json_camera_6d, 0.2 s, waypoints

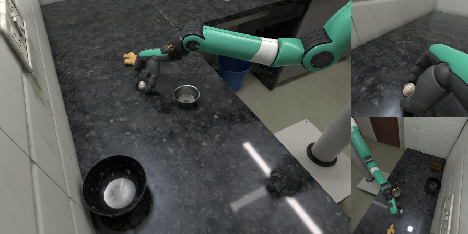R -123 -125 870, -34 80 49, -69 -57 44, 26, tips 22 25 153, 22 90 155, 8 54 93. Camera 615, -2 -63 -77
{"arm": {"position": [-0.123, -0.125, 0.870], "rotation": [-0.638, 0.187, -0.747, -0.689, -0.572, 0.445], "gripper": 0.026, "thumb": [0.022, 0.025, 0.153], "index": [0.022, 0.090, 0.155], "middle": [0.008, 0.054, 0.093]}}

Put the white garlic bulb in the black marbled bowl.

{"arm": {"position": [-0.123, -0.125, 0.870], "rotation": [-0.638, 0.187, -0.747, -0.689, -0.572, 0.445], "gripper": 0.020, "thumb": [0.021, 0.030, 0.153], "index": [0.022, 0.085, 0.155], "middle": [0.008, 0.054, 0.093]}}
